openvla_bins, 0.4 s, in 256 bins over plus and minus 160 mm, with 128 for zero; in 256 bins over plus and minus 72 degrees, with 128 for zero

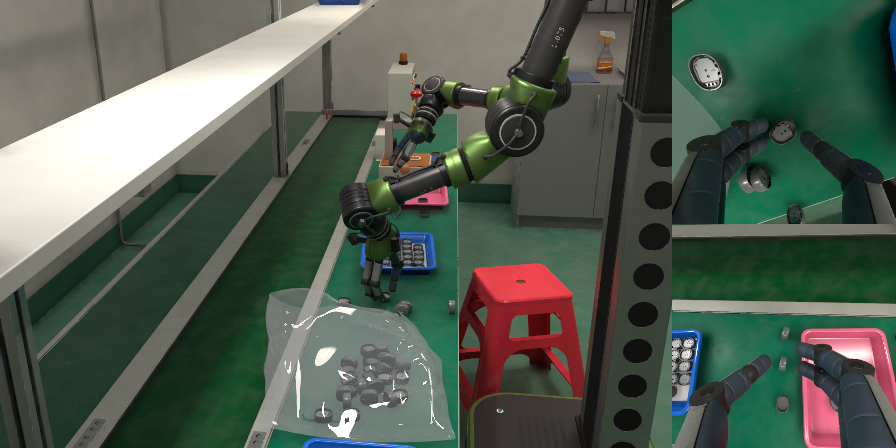R 172 -167 2099, -51 80 32, 2 -36 93, 26, tips 0 -22 145, 12 21 147, -12 21 147. L 109 147 1638, 9 93 37, 63 -34 70, 34, tips 0 26 145, 12 -25 146, -12 -25 146. Base. Camera 749, -2 -93 -36

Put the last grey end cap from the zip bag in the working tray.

128 128 128 128 128 128 54 128 128 128 128 128 128 128 128 128 128 128 128 128 128 128 60 128 125 127 128 131 128 128 131 128 128 128 128
